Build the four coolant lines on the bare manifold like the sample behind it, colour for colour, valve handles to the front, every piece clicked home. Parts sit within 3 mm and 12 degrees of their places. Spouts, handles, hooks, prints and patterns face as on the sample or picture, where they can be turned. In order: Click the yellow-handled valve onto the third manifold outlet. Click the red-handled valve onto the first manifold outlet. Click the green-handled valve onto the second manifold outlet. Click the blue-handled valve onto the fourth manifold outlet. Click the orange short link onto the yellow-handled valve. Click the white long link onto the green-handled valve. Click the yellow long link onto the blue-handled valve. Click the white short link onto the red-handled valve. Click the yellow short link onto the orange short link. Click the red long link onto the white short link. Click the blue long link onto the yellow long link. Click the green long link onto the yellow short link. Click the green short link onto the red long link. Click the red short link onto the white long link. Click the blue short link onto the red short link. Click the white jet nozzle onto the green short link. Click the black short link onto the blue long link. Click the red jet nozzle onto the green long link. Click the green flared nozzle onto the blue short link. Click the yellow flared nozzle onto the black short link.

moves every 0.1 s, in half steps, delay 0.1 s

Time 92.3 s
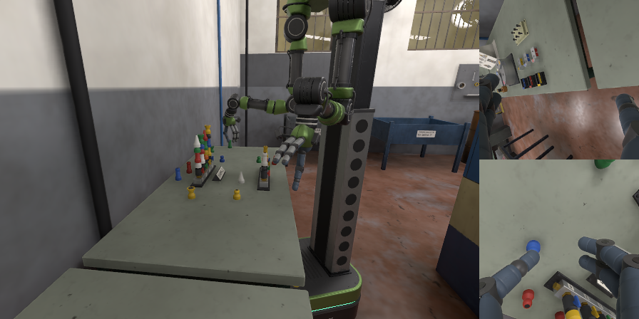C517 R484578618511599487566483426044t500469646i512530647m488530646e575522597 L532554399459570441540571557126t500575645i512426647m488426647e595523490

R440524647
R445526647503502504500
R445526647
R448530646503502504500
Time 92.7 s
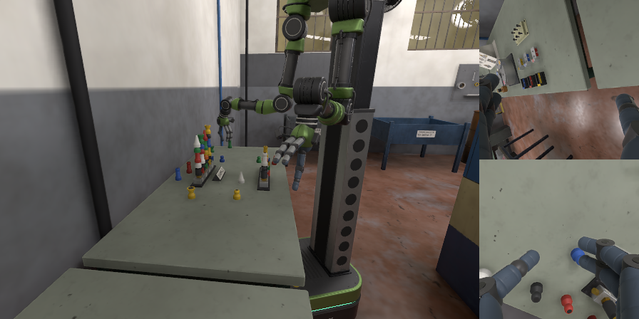C517 R474582642511599488565484425044t500469646i512530647m488530646e559522603 L532553399459570441540572557126t500575645i512426647m488426647e595523490

R450532645
R456536635502502501500
R461538619502502501500
R471536586
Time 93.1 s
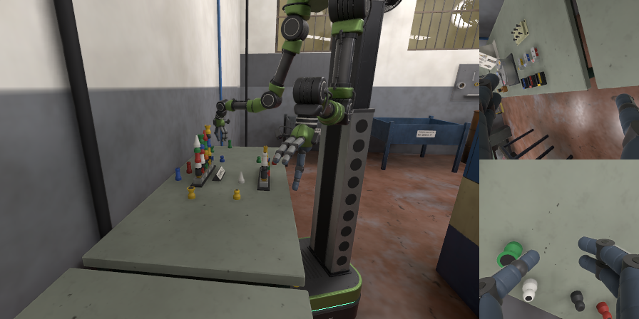C517 R465588666510599488564485425044t500469646i512530647m488530646e544517614 L532553399459570441540572557126t500575645i512426647m488426647e595523490

R482532556
R493522528
hold
hold
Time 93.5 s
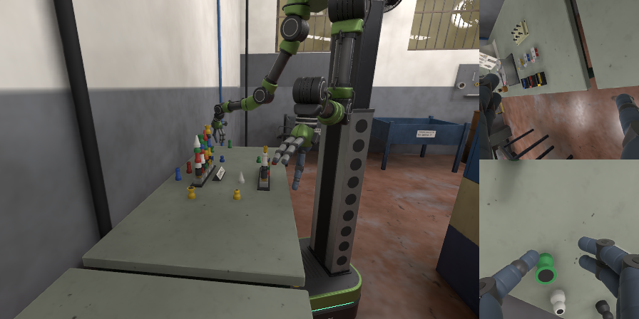C517 R461594678510599488563485424044t500469646i512530647m488530646e535511623 L532553399459570441540572557126t500575645i512426647m488426647e595523490

R501498498502502501500
hold
hold
hold
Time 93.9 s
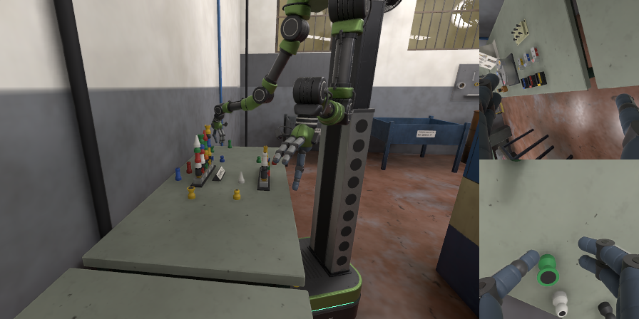C517 R461594678509599489563486424044t500469646i512530647m488530646e535511623 L532553399459570441540572557126t500575645i512426647m488426647e595523490

B503502500
B513506500
R501498498 B526512500
B538518500
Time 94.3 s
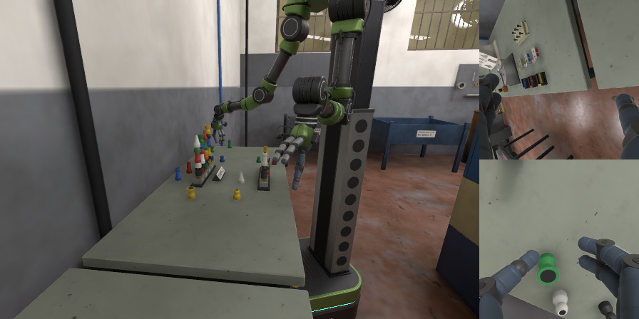C517 R460594677509599489563486424044t500469646i512530647m488530646e533511622 L531553398459570441540572557126t500575645i512426647m488426647e594523489

B546522500
B550524500
B548523500
B541519500
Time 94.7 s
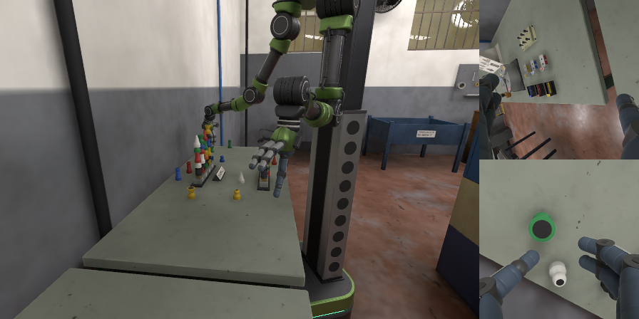C517 R443594664509599489563486424044t500469646i512530647m488530646e517511609 L514554385459570441540572557126t500575645i512426647m488426647e578523476

B530514500
B516508500
hold
hold
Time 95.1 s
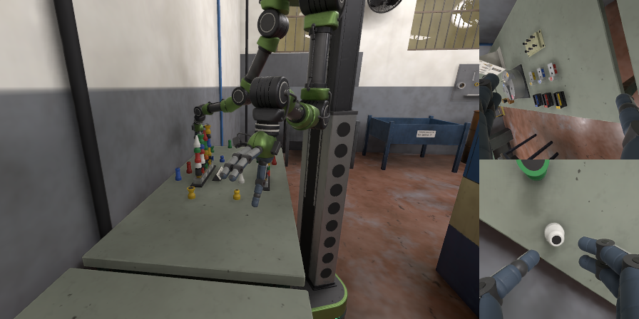C517 R431594654509599490563486423044t500469646i512530647m488530646e506512600 L501554375460570441540571557126t500575645i512426647m488426647e566523468

hold
hold
hold
hold
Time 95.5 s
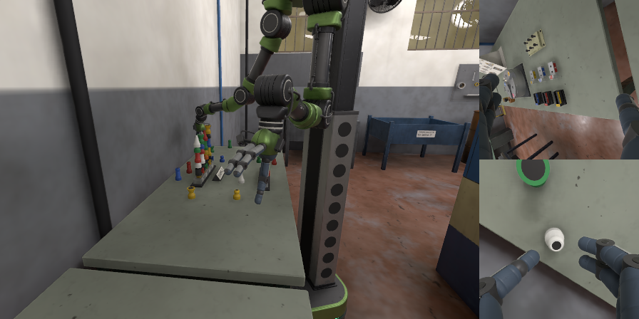C517 R433594656509599489563486424044t500469646i512530647m488530646e506511600 L504553377459570441540572557126t500575645i512426647m488426647e566523468

hold
hold
hold
hold
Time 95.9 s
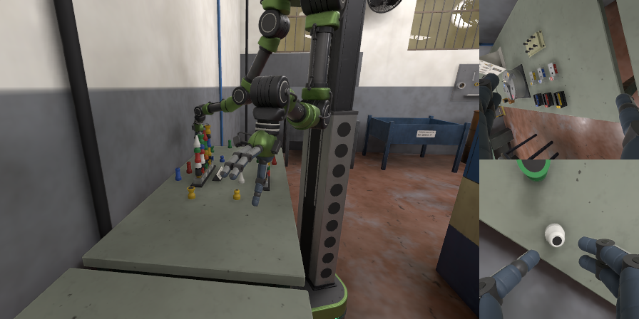C517 R431594655509599489563486424044t500469646i512530647m488530646e506511600 L502553376459570441540571557126t500575645i512426647m488426647e566523467

hold
hold
hold
R502516501t500505500i500495500m500495500
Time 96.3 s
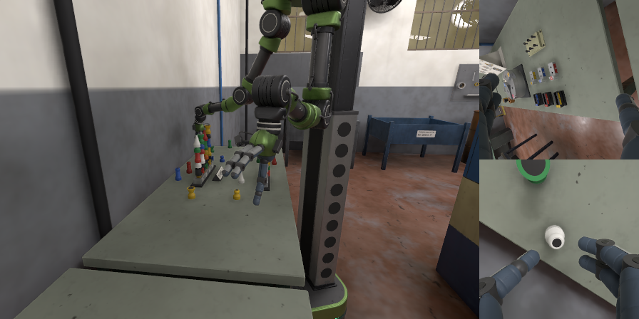C517 R432594655509599489563486424044t500469646i512530647m488530646e506511600 L503553376459570441540572557126t500575645i512426647m488426647e566523467

R504534502
R504548502t500505500i500495500
R504552502t500505500i500495500m500496500
R503546499t500505500i500495500m500496500
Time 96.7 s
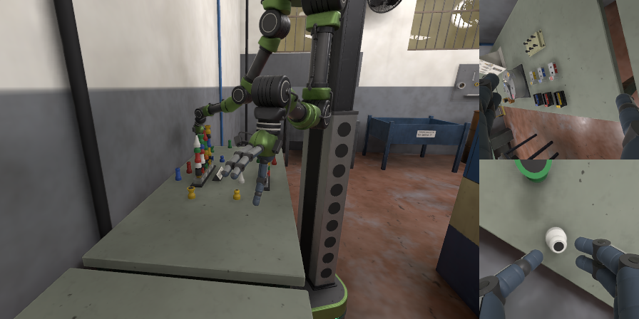C517 R432599655509599489563486424035t500473646i512525647m488525646e504510602 L502553376459570441540572557126t500575645i512426647m488426647e566523467

R503536499t500505500i500495500m500496500
Rt500505500i500495500m500496500
R501508498t500505500i500495500m500496500
Rt500505500i500495500m500496500
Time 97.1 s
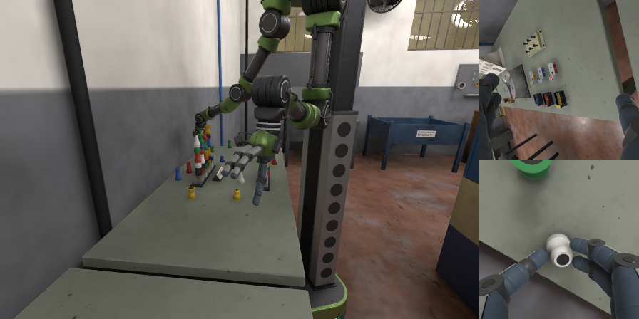C517 R432606655509599489563486424024t500479646i512520647m488521646e501508604 L502553376459570441540572557126t500575645i512426647m488426647e566523467

Rt500505500i500495500m500496500
Rt500501500i500499500m500496500
Rm500496501
Rm500495500
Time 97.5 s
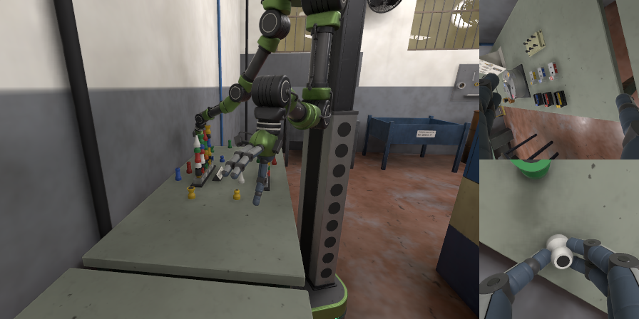C517 R432606655509599489563486424016t500483646i512517647m488517646e500507604 L503553376459570441540572557126t500575645i512426647m488426647e566523467

Rt500506498i500495499m500497499
Rt500516494i500488496m500491496
Rt500523489i500482493m500485493
hold
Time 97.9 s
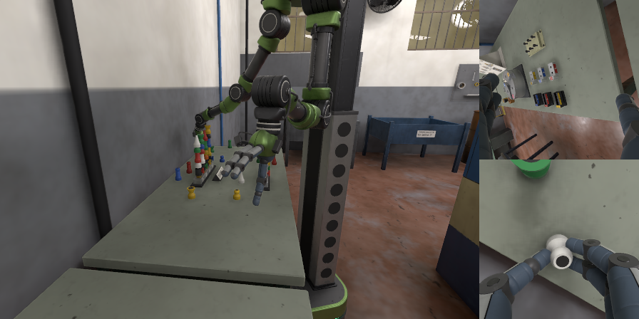C517 R432606655509599489563486424013t500484645i512516647m488515647e500508604 L502553376459570441540572557126t500575645i512426647m488426647e566523467

Rt500521490i500482493m500484493
Ri500481492m500483493
Rt500521490
Rm500482492
Rt500522489i500480491
hold
Rt500523489i500479491m500481492
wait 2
R503480499
R505460496
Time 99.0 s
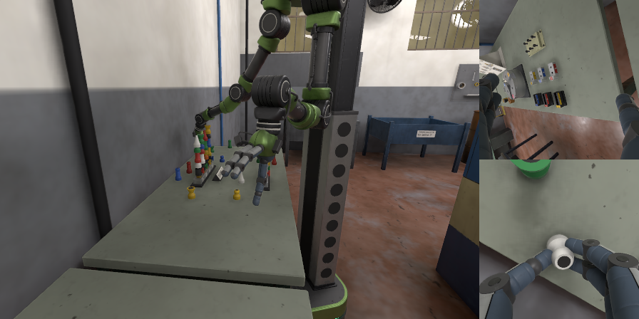C517 R432606655509599489563486424011t500486645i512515647m488514646e500507604 L502553376459570441540572557126t500575645i512426647m488426647e566523467

R509426487
R517400471500502500500
R534382448
R547378425
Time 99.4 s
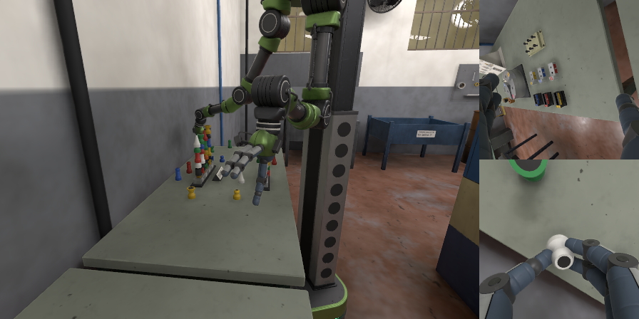C517 R432597654509599489563486423011t500486645i512515647m488514646e506512599 L502553376460570441540572557126t500575645i512426647m488426647e566523467

R557384406498502499500
R564394393496502498500
R568404384
R572410382
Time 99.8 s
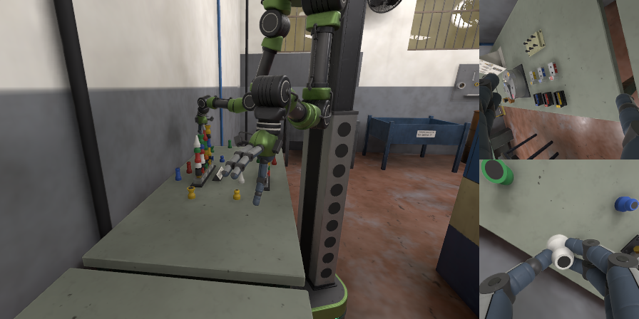C517 R440578640509599489562486423011t500486645i512515647m488514646e520519588 L503553376459570441540572557126t500575645i512426647m488426647e566523467

R571416379496500498500
R572420377
R572424373496498495500
R573430371t500522489m500481491
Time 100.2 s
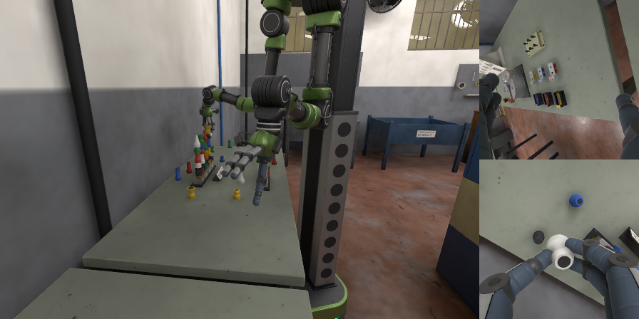C517 R452563621509599488562485423011t500486645i512515647m488514646e535522578 L502553376460570441540572557126t500575645i512426647m488426647e566523467

R570436367496496495500
R571444366496494498500
R573452362496492498500
R574462360496492498500
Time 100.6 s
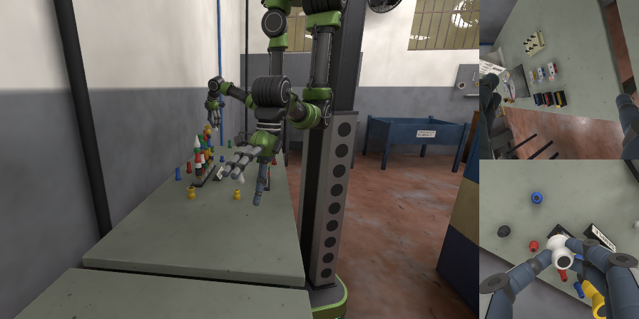C517 R463552599511599488563484424011t500486645i512515647m488514646e548522573 L502553376459570441540572557126t500575645i512426647m488426647e566523467

R575472359496490498500
R577482358498486499500
R581496359498484499500
R585506361498482499500
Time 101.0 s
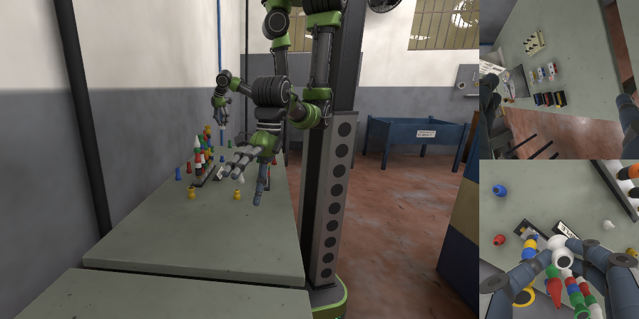C517 R475547576512599488567483428011t500486645i512515647m488514646e561521576 L503554376459570441540572557126t500575645i512426647m488426647e566523467

R588520368498480499500
R593532372499478502500
R598546379499476502500
R602556384499474502500
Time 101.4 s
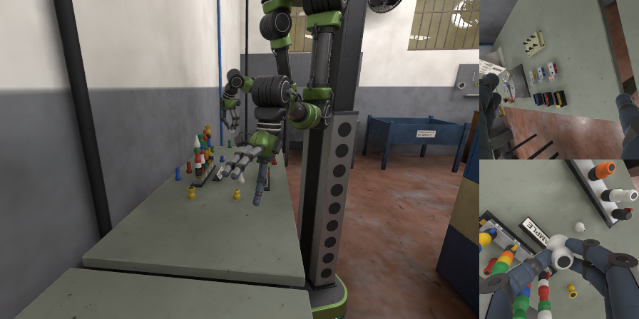C517 R489549554512599489575484436011t500486645i512515647m488514646e567518589 L503553376459570441540572557126t500575645i512426647m488426647e566523467

R605564392499472502500
R607570397499472502500
R607576400500472500500
R607580404500472500500
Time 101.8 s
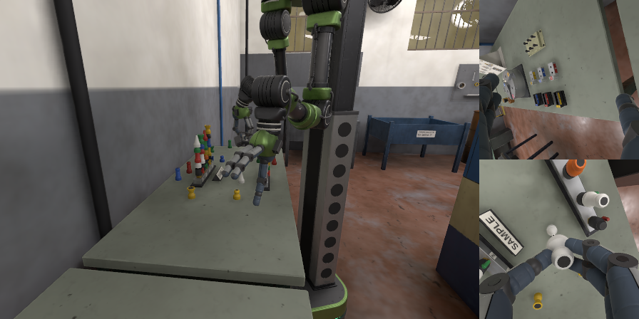C517 R506558536512599492584485448011t500486645i512515647m488514646e560517602 L503553376459570441540572557126t500575645i512426647m488426647e566523467

R597584415498474499500
R586586429498478499500
R561576451498484499500
R540560471498490499500
